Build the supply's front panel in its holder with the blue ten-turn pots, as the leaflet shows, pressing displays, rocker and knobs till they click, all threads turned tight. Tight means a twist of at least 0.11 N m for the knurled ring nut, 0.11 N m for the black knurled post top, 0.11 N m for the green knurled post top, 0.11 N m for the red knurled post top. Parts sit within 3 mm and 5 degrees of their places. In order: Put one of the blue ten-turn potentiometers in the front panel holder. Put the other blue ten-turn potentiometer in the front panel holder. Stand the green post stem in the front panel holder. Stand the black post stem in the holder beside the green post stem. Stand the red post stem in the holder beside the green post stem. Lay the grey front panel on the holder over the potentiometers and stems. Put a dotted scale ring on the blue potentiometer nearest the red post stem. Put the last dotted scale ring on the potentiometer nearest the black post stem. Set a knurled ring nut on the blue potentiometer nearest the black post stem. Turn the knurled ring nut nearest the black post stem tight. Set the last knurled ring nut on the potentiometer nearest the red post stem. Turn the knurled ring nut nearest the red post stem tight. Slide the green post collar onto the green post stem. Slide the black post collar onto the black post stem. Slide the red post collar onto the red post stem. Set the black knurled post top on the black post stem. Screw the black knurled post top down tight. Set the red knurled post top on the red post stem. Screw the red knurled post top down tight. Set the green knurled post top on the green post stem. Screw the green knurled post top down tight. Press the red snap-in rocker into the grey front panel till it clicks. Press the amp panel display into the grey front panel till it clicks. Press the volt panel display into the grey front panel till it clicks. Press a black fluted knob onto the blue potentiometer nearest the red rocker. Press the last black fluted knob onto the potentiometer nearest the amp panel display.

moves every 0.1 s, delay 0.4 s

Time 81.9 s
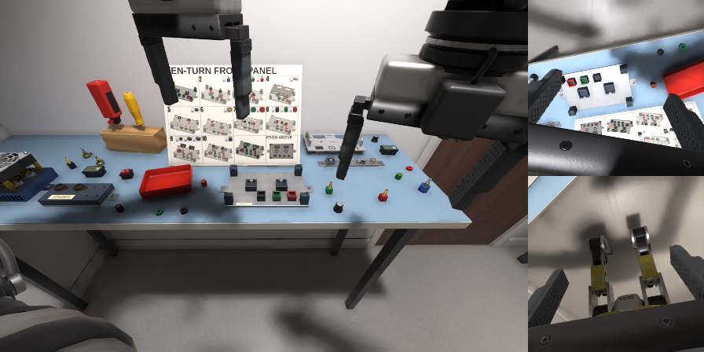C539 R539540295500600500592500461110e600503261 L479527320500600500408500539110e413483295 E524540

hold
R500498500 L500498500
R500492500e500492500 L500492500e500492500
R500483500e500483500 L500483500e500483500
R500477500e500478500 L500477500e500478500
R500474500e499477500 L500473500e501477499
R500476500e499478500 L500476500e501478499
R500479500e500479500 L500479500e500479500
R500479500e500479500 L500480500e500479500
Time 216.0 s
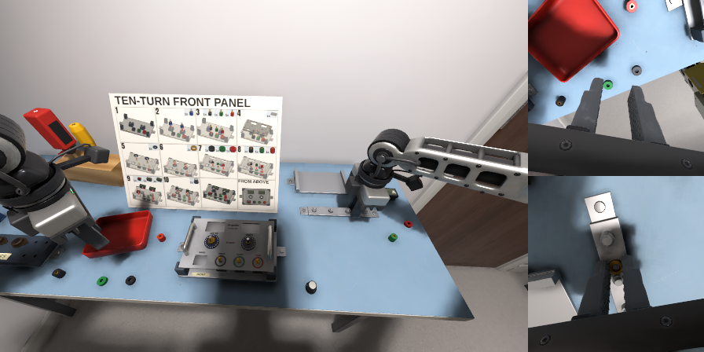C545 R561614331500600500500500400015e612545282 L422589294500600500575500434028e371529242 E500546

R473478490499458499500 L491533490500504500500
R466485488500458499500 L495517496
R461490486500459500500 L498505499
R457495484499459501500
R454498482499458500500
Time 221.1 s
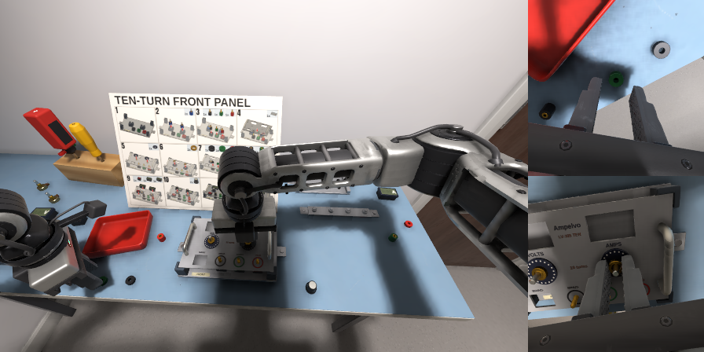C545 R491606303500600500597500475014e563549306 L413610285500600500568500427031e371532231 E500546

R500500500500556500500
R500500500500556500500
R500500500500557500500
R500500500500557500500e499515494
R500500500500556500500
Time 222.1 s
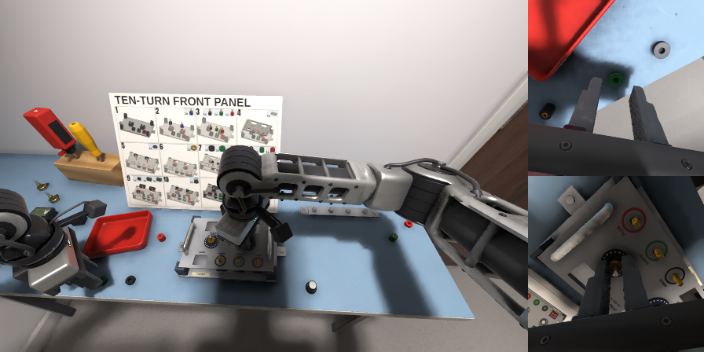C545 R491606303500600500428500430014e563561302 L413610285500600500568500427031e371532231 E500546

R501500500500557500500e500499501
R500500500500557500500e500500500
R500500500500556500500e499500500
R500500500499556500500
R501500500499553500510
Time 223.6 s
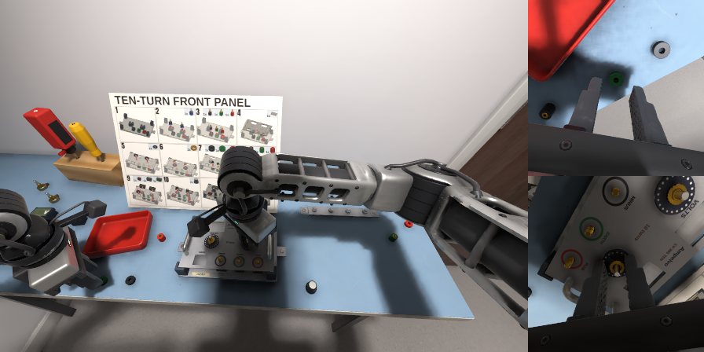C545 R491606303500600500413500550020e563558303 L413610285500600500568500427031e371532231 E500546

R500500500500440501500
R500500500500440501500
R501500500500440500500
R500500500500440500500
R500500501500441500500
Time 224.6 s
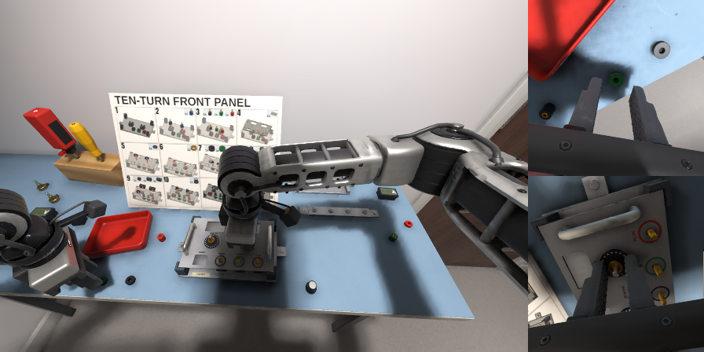C545 R491606303500600499515499401020e563546307 L413610285500600500568500427031e371532231 E500546

R500500500500440500500
R500500500500440500500
R500499500500440500500
R500499500500440500500
R500500499500440500500
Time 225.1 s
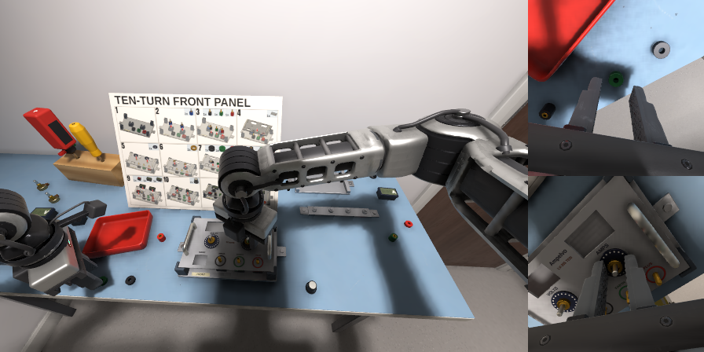C545 R491606303500600499598500482020e563541308 L413610285500600500568500427031e371532231 E500546

R499500500500440501500
R500500500500440501500
R500500500500444500500
R500500500500465500500
R500500500500487500500
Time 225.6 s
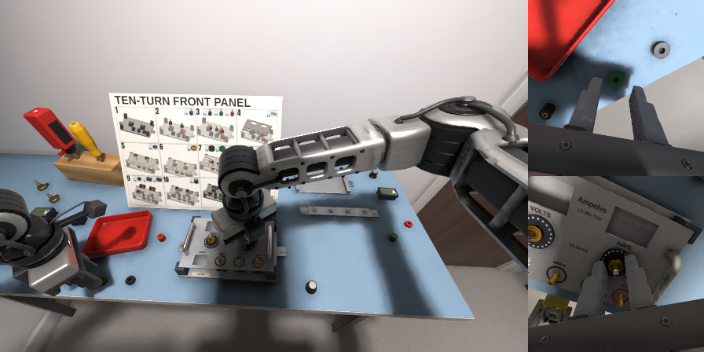C545 R491606303500600499568500574020e562538308 L413610285500600500568500427031e371532231 E500546

hold
hold
R500500500501501500489
hold
R500500500
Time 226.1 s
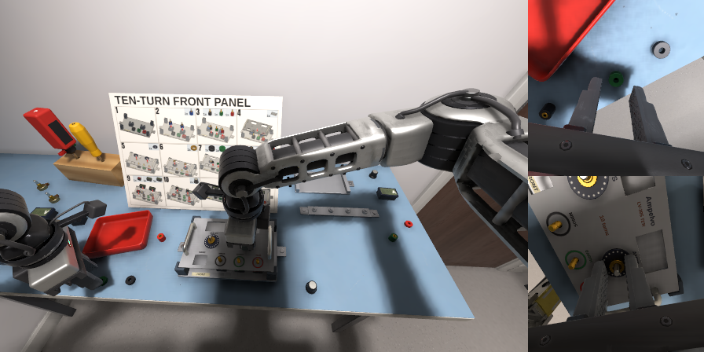C545 R491606303500600499509501600020e562536308 L413610285500600500568500427031e371532231 E500546

hold
R500500500499504500494
R500500500499525500504
R500500500500547500500
R500500500500558500500
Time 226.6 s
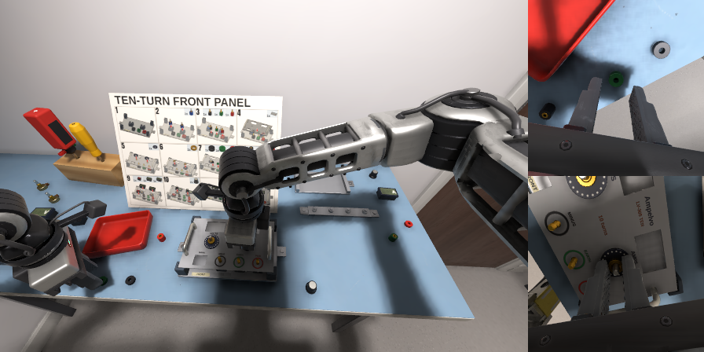C545 R491606303500600500510500599015e562536308 L413610285500600500568500427031e371532231 E500546

R500500500500560500500
R500500500500560500500
R500500501500560500500
R500500501500560500500
R500500500500560500500
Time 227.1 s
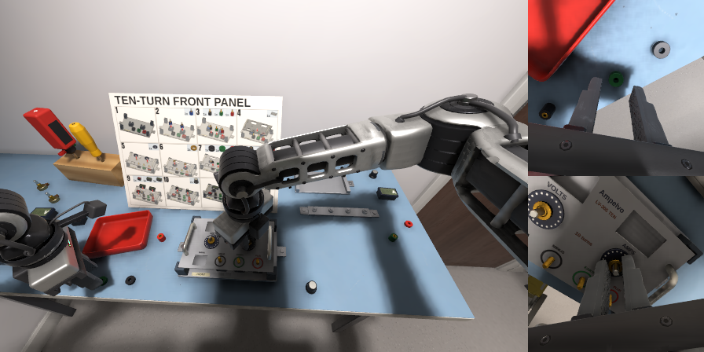C545 R491606303500600500579501562015e563539308 L413610285500600500568500427031e371532231 E500546

R500500500500560500500
R501500500499560500500
R500501500499560500500
R500501500500560500500
R501501500500560500500
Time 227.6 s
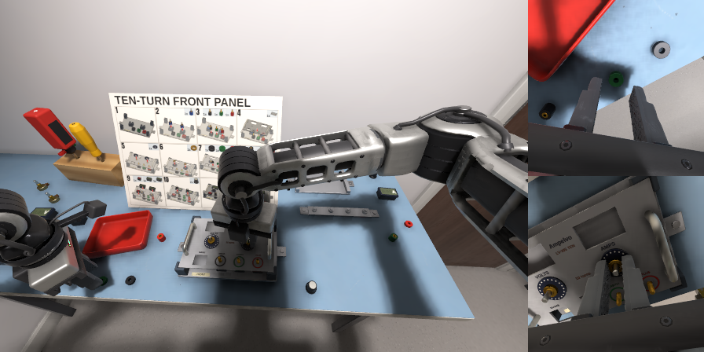C545 R491606303500600500584500446014e563542308 L413610285500600500568500427031e371532231 E500546

R501501500500560500500
R501501499500560499500
R501501499499560499500
R500501499499559500500
R500501500500559500500
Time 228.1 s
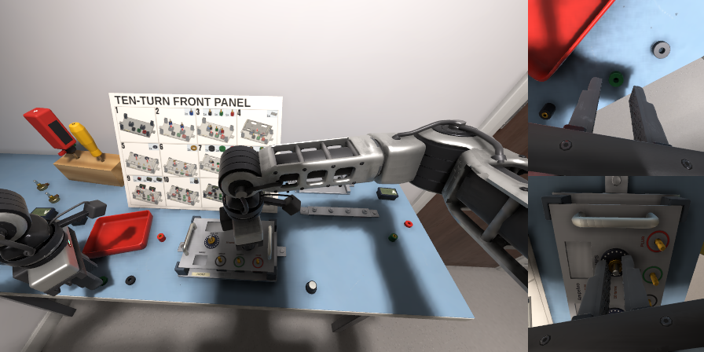C545 R491606303499600500488500401014e564547307 L413610285500600500568500427031e371532231 E500546

R500501500500560500500
R500501500500560500500
R500501500500560500500
R500501499499560500500
R500501499499560500500
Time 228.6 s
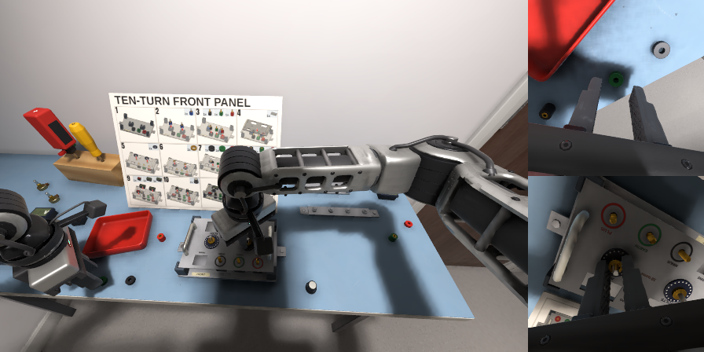C545 R491606303500600500410500457014e564553305 L413610285500600500568500427031e371532231 E500546

R500501500500560500500
R500501500500560500500
R500501500500556500510
R500501500500535500506
R499501500500508500500
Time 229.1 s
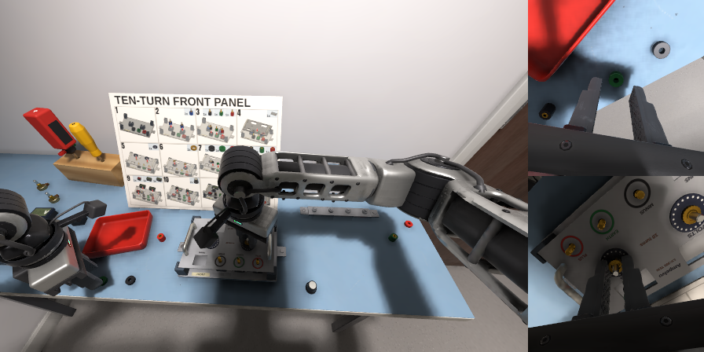C545 R491606303500600500422500563014e563560302 L413610285500600500568500427031e371532231 E500546

R499499501501477500500
R499499500501453499500
R500500500500442499500
R500500500500440500500
R500500500500440500500
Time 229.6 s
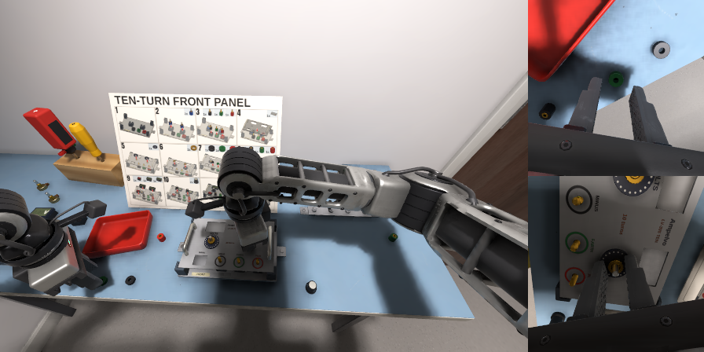C545 R491607303500600501452499588020e563563301 L413610285500600500568500427031e371532231 E500546

R500500500500440499500
R500500500500440499500
R500500500500440500500
R500500500500440500500
R500500500500440500500
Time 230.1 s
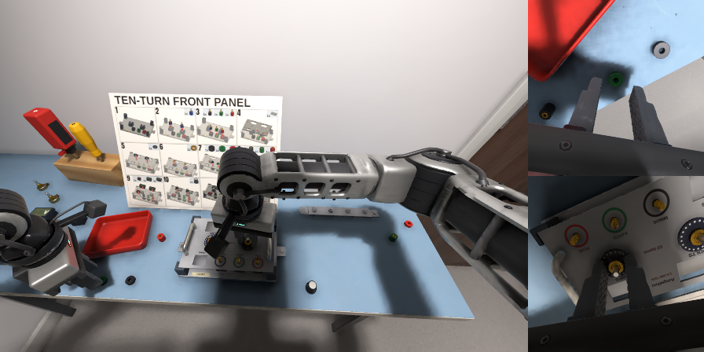C545 R491607303500600501400500496020e563555304 L413610285500600500568500427031e371532231 E500546

R500499500500440500500
R500500500500440499500
R500500500500440499500
R500500500500440499500
R500500500500440500500
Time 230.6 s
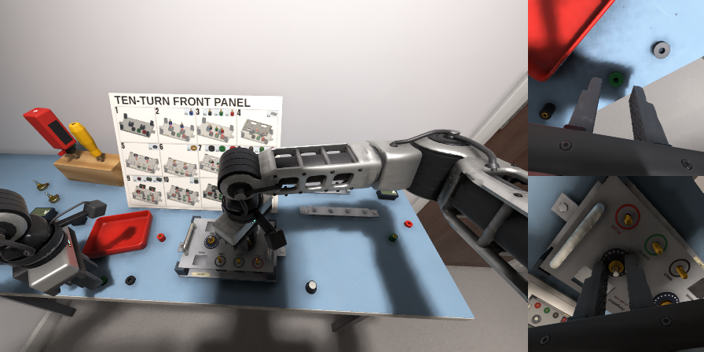C545 R491607303500600501460501408020e564548306 L413610285500600500568500427031e371532231 E500546

R500500500500440500500
R500500500499440500500
R500500500500440499500
R500500500500440499500
R500499500500440500500
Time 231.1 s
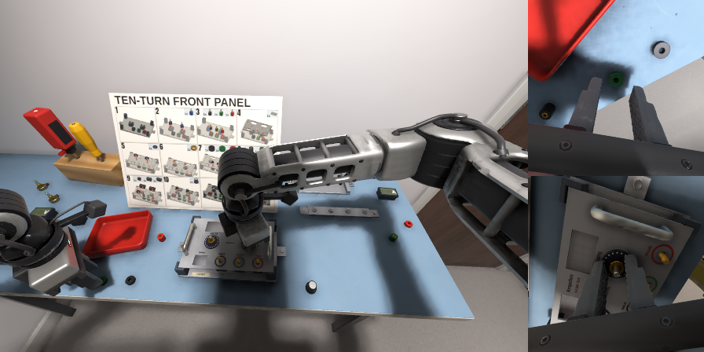C545 R491607303500600501566501425020e563543307 L413610285500600500568500427031e371532231 E500546

R500500500500440500500
R500500500500440499500
R500500500500440499500
R500500500500440500500
R500500500500440500500
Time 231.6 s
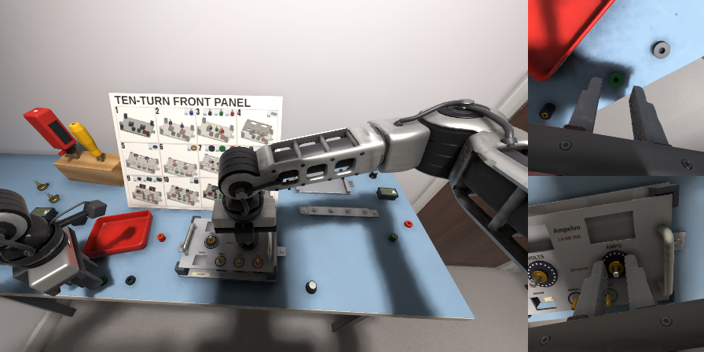C545 R491607303500600501596500527020e562539308 L413610285500600500568500427031e371532231 E500546

R500500500500445499500
R500500500500465499500
R500500500500487500500
hold
hold
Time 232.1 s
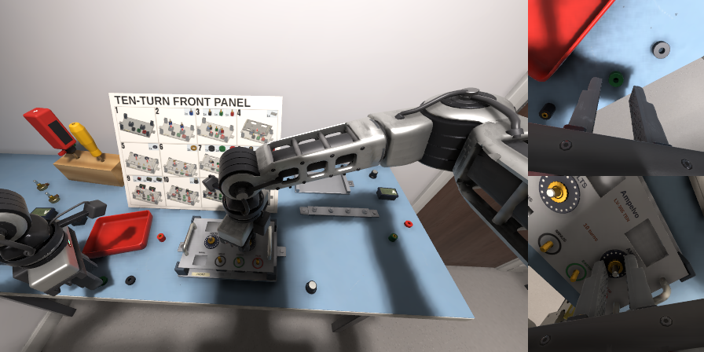C545 R491607303500600501520499598020e561536309 L413610285500600500568500427031e371532231 E500546

R500500500500501500489
hold
hold
hold
R500500500500504500494
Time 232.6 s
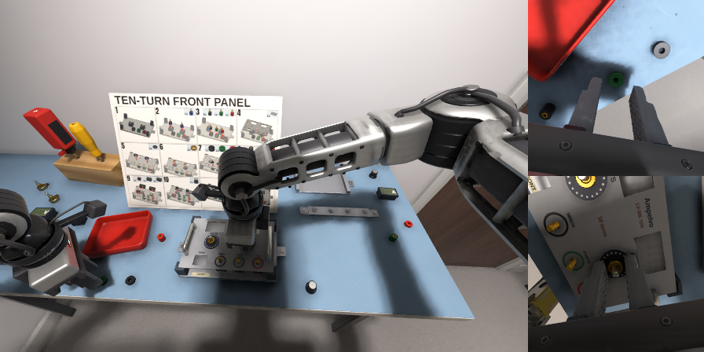C545 R491607303500600500509500600015e562535309 L413610285500600500568500427031e371532231 E500546

R500500500500525500504
R500500500500547500500
R500500500500557500500
R500500500500559501500
R500500500500560501500
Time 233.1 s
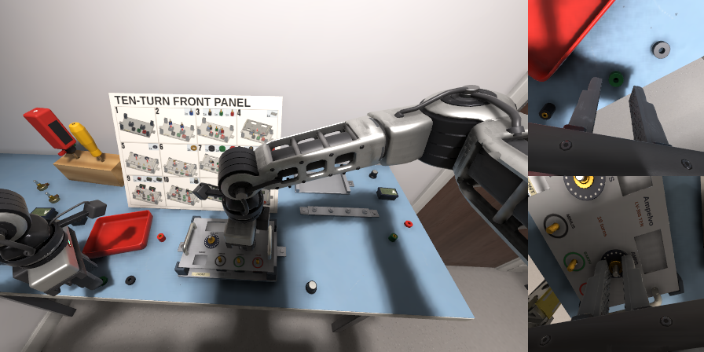C545 R491607303500600500525500597015e562536308 L413610285500600500568500427031e371532231 E500546

R500500500500560500500
R500500500500560500500
R500500500500560501500
R500500500500560501500
R500500500500560500500
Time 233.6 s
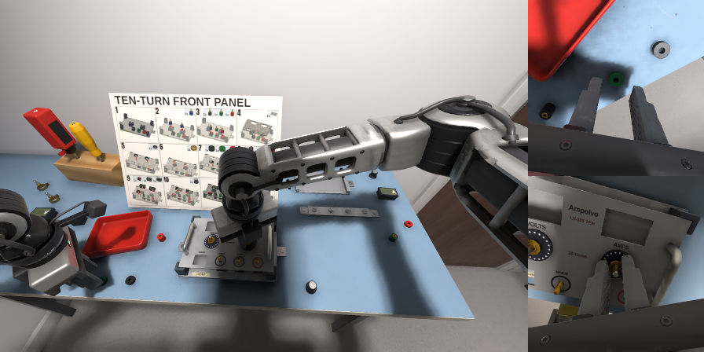C545 R491607303500600500598500522014e562539308 L413610285500600500568500427031e371532231 E500546

R500500500500560500500
R500500500500560500500
R500500500500560501500
R500500500500560501500
R500500500500559500500
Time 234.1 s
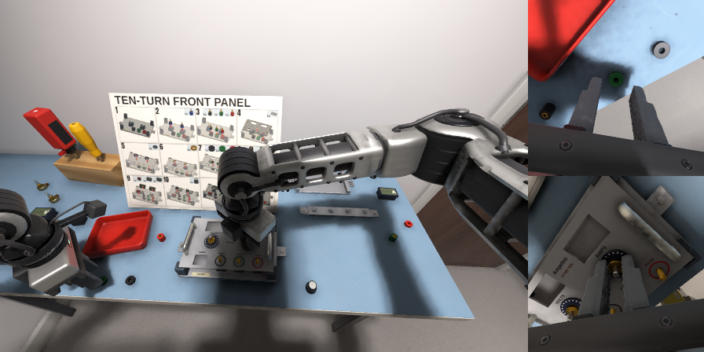C545 R491607303500600500562500422014e563543307 L413610285500600500568500427031e371532231 E500546

R500500500500559500500
R500500500500560500500
R500500500500560500500
R500500500500560500500
R500499500501560500500
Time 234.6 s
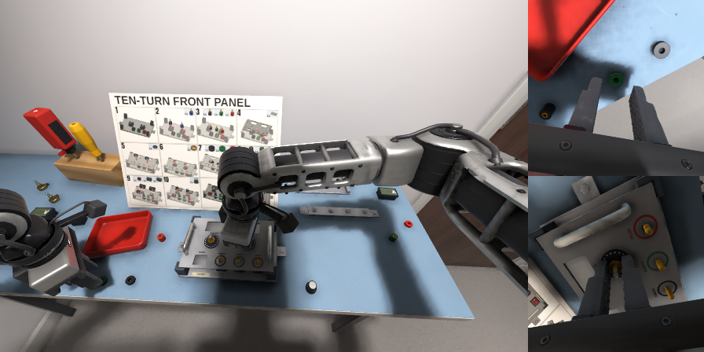C545 R491607303500600500457500410014e563548306 L413610285500600500568500427031e371532231 E500546

R500499500501560500500
R500500500500560501500
R500500500500560501500
R500500500500560500500
R500499500500560500500
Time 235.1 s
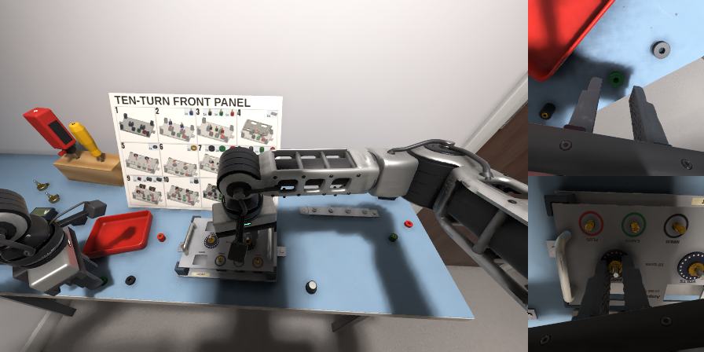C545 R491607303500600501401500511014e563555304 L413610285500600500568500427031e371532231 E500546

R500499500500555500510
R500500500500535500506
R500500499499509500500
R500500499499477500500
R500500500500452500500
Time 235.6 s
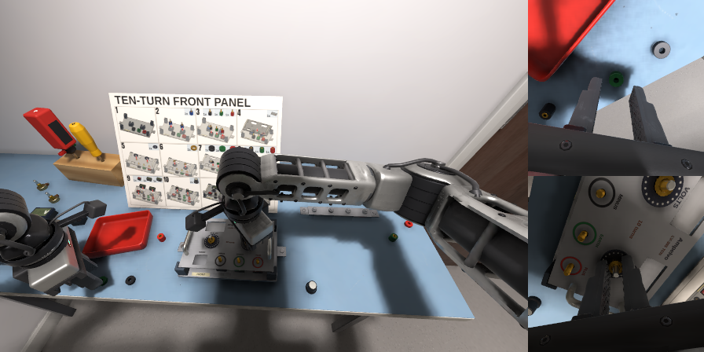C545 R491607304500600501460500592024e563562301 L413610285500600500568500427031e371532231 E500546

R500500500500442500500
R500500500500440500500
R500500500500440500500
R500500500500440500500
R500500500500440500500
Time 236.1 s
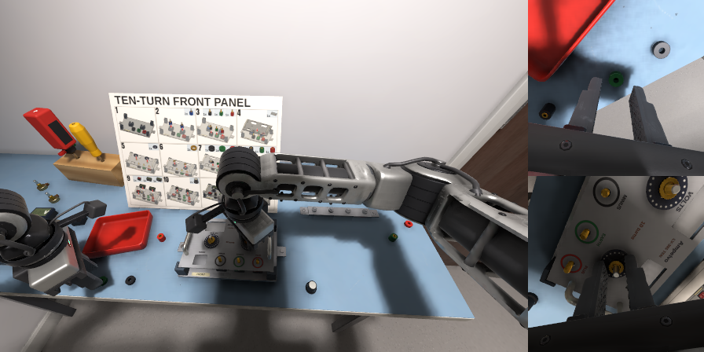C545 R491607303500600500413500549020e563559303 L413610285500600500568500427031e371532231 E500546

R500500500500440500500
R500500500500440500500
R501500500500440500500
R500500500500440500500
R500500500500440500500
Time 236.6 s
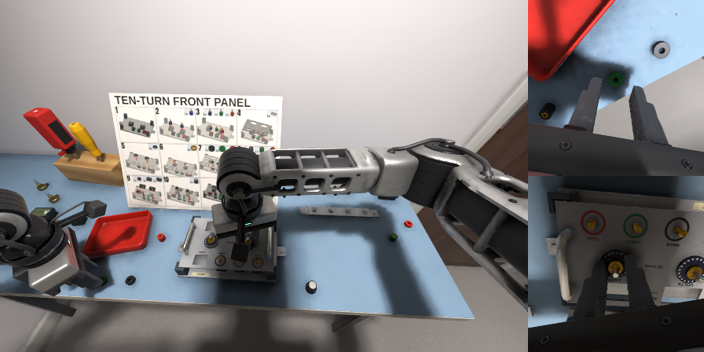C545 R491607303500600500418500442020e563552305 L413610285500600500568500427031e371532231 E500546

R500499500500440500500
R500499500500440500500
R500500500500440500500
R500500500500440500500
R500500500500440499500
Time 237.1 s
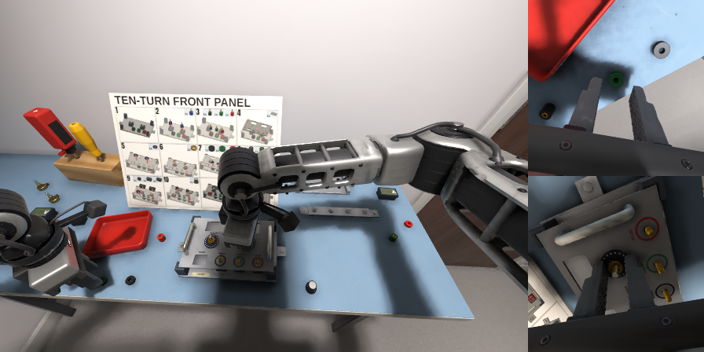C545 R491607303500600500505500400020e563546307 L413610285500600500568500427031e371532231 E500546

R500500500500440499500
R500500500500440500500
R500500500500440500500
R500500500500440500500
R499500500500440500500
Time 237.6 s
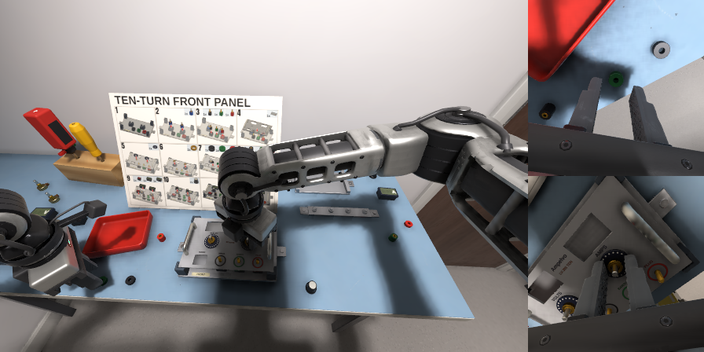C545 R491607303500600500592500462020e563541308 L413610285500600500568500427031e371532231 E500546

R500500500500441499500
R500500500500441499500
R500500500500440500500
R500500500500444500500
R500500500500465500500
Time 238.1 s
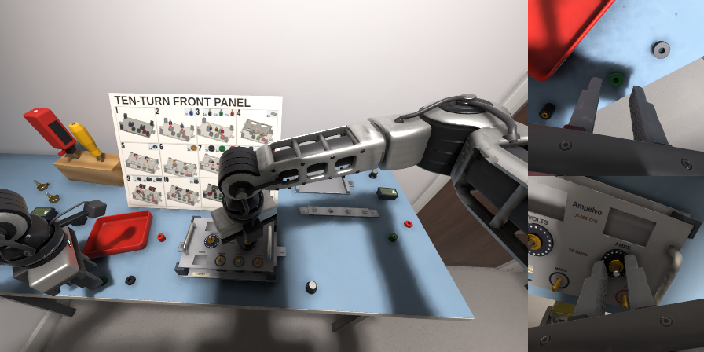C545 R491607303500600500567500574020e562537308 L413610285500600500568500427031e371532231 E500546

R500500500500487500500
hold
hold
R500500500500501500489
hold
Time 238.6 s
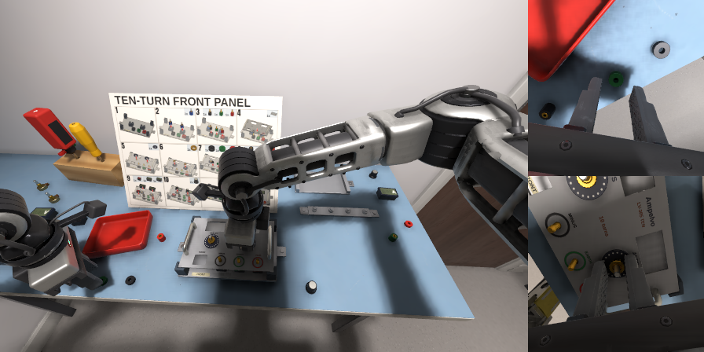C545 R491607303500600500508500600020e562535309 L413610285500600500568500427031e371532231 E500546

hold
hold
R500500500500504500495
R500500500500524500500
R500500500500547500500
R500500500500558500500
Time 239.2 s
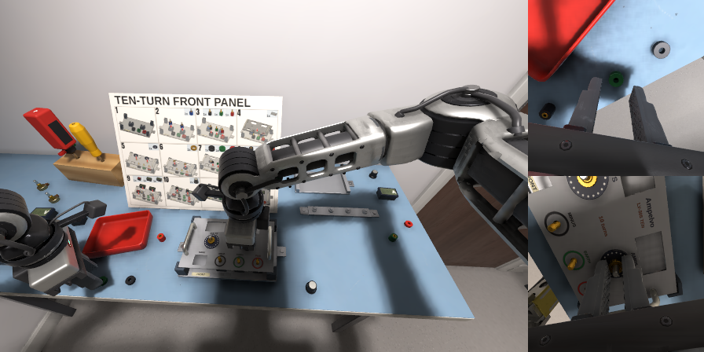C545 R491607303500600500508500600015e562535309 L413610285500600500568500427031e371532231 E500546

R500500500500560500500
R500500500500560500500
R500500500500560501500
R500500500500560501500
R500500500500560500500
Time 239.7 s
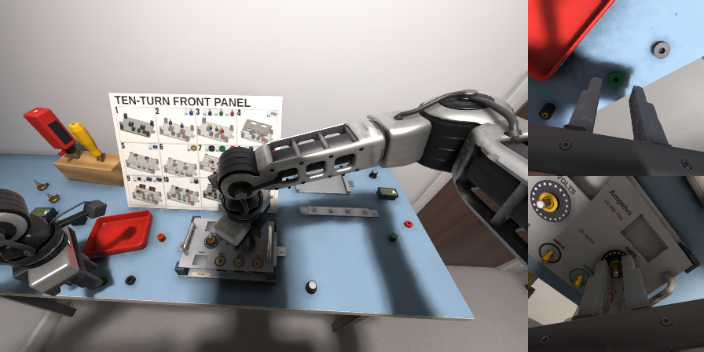C545 R491607303500600500578500563014e562538308 L413610285500600500568500427031e371532231 E500546

R500500500500560500500
R500500500500560500500
R500500500500560501500
R500500500500560501500
R500500500500560500500
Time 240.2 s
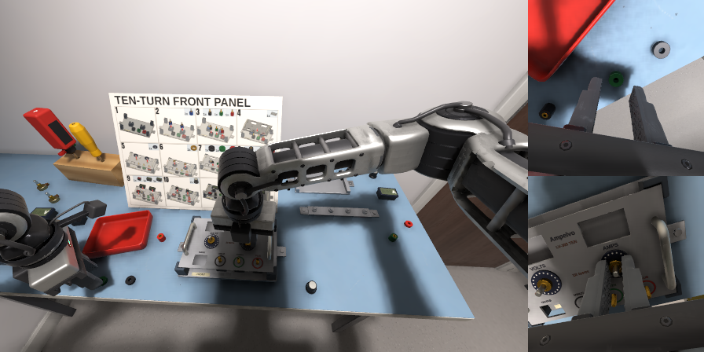C545 R491607303500600500590500457014e562541308 L413610285500600500568500427031e371532231 E500546

R500500500500560500500
R500500500500559500500
R500500500500560500504
R500500500500560500500
R500500500500560500500
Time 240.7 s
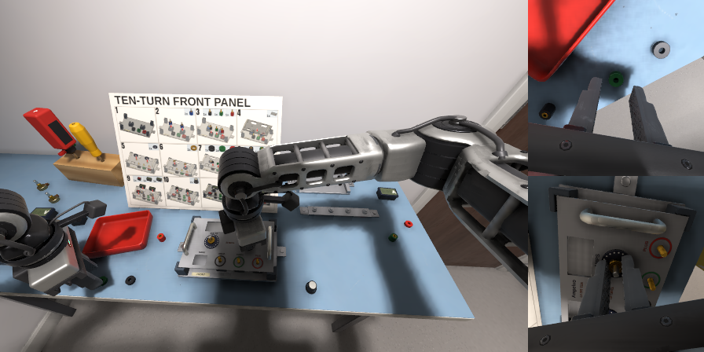C545 R491607303500600500511500401014e563546307 L413610285500600500568500427031e371532231 E500546

R500501500500560500500
R500501500500560500500
R500501500500560500500
R500501500500560500500
R500501500500560500500
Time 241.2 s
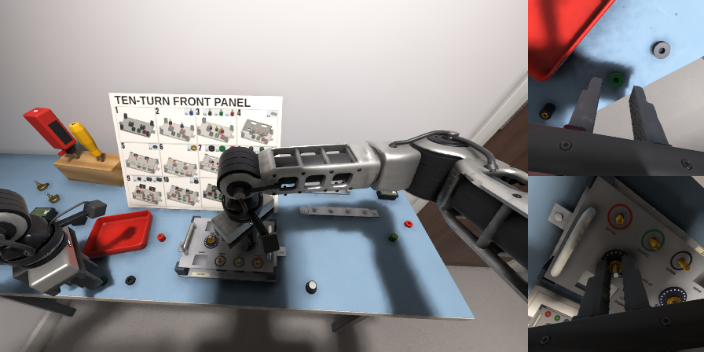C545 R491607303500600500410500456014e563552305 L413610285500600500568500427031e371532231 E500546

R500501500500560500500
R500501500500560500500
R500501500500556500510
R501501500500535500506
R501500500500508499500
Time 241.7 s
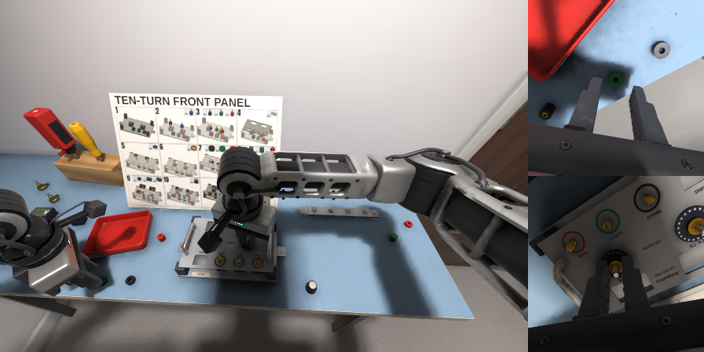C545 R491607303500600500415500553014e563559303 L413610285500600500568500427031e371532231 E500546

R500500500500477499500
R499500500500452500500
R500500500500442500500
R500500500499440500500
R500500500499440500500
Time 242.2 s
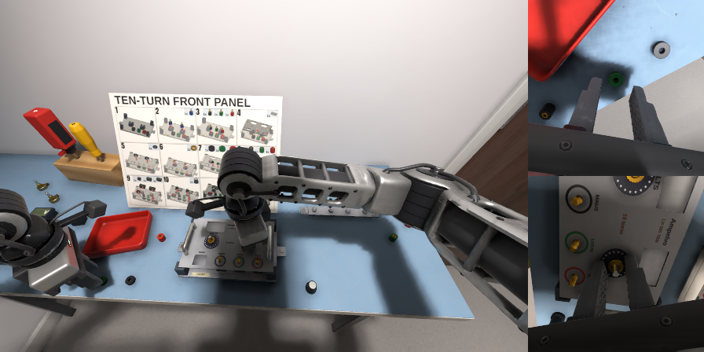C545 R492607303501600500458500591020e563561302 L413610285500600500568500427031e371532231 E500546

R500499500500440500500
R500500500500440500500
R500500500500440500500
R500500500499440500500
R500500500499440500500
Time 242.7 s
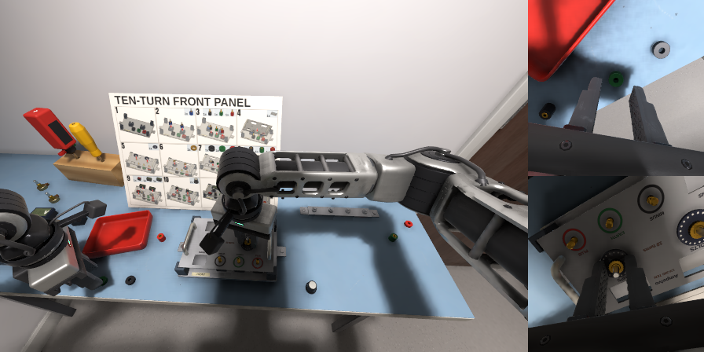C545 R491607303501600500400501495020e563554305 L413610285500600500568500427031e371532231 E500546

R500500500499440501500
R500499500500440501500
R500500500500440500500
R500500500500440500500
R500500500500440500500
